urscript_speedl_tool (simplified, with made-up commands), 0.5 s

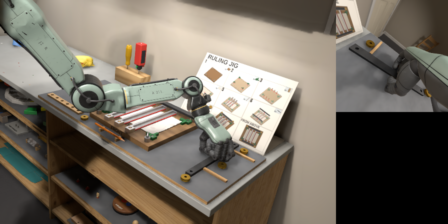R 237 634 1021, 2 100 -3, 75 -4 -66, 18, tips 22 31 129, 23 82 131, 8 52 89, -13 48 80. Base. Camera 1406, 5 42 91, 99 -12 0

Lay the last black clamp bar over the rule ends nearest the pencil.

speedl(in_tool([-0.002, 0.003, 0.004, 0.00, 0.00, -0.02]), a=5)
rq_move(231)
set_thumb([0.001, 0.011, 0.001])
set_index([0.002, -0.008, 0.000])
set_middle([0.000, 0.000, 0.000])
set_ring([0.000, 0.000, 0.000])
set_base([0.000, 0.000, 0.000])
